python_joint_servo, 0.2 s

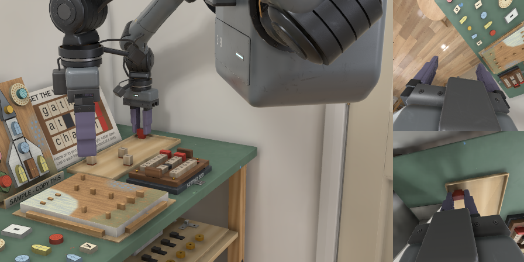R joints 33 91 -89 54 -40 30 -164, 153 -817 34, 0 0 -100, -78 62 0, 27. L joints 138 -7 -122 119 -35 26 -146, 317 -46 268, 0 0 -100, 0 -100 0, 94. Torso joints 592. Base. Camera 319 927 587, -18 -94 -31, -98 19 0
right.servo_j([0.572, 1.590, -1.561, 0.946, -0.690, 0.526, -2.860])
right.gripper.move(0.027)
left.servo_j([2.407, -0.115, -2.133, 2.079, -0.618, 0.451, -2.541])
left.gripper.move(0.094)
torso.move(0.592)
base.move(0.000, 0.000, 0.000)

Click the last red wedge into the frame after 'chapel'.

right.servo_j([0.583, 1.626, -1.536, 0.979, -0.728, 0.517, -2.880])
right.gripper.move(0.000)
